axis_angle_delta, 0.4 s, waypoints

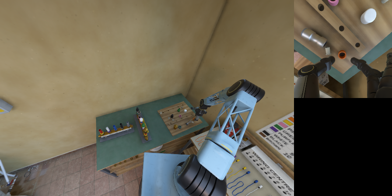R 698 -354 68, 4 -2 -100, 92 -39 4, 47, tips 0 -37 176, 30 124 157, 0 34 178, -30 125 157. Base. Head 3 47. Camera 20 207 1104, 68 4 -73, 5 -100 0

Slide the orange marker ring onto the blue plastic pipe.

position: -0.1 0.1 -2.9; gripper: 3.7; thumb: 0.0 0.5 0.0; index: 0.0 0.0 0.0; middle: 0.0 -0.5 0.0; ring: 0.0 0.0 0.0
base: 0.0 0.0 0.0
